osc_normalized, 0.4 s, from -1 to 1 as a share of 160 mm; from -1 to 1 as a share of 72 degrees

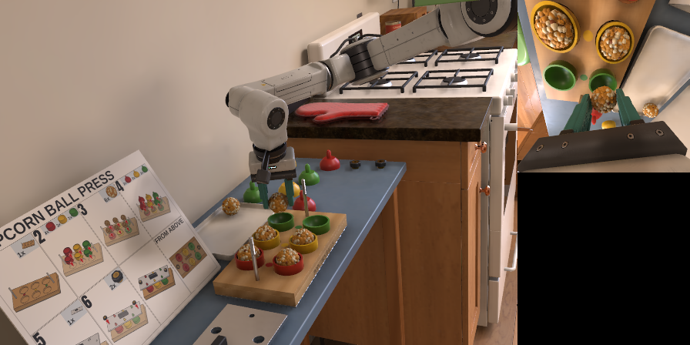R 782 37 97, 8 -25 -97, 96 30 0, 45. Base. Camera 388 1077 598, 36 -86 -36, -93 -33 -14

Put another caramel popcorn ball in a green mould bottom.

[-0.002, 0.008, -0.054, 0.000, 0.000, 0.003, 0.11, 0.000, 0.000, 0.000]
